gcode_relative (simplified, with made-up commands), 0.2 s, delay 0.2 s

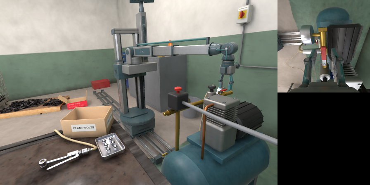R 951 162 110, 0 0 -100, 100 0 0, 44. Base. Camera 1453 -700 366, -85 44 -29, 47 88 -7

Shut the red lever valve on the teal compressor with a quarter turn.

G91 G1 X0.5 Y0.6 Z-1.5 A0.3 B0.2 C-0.1 S3.9
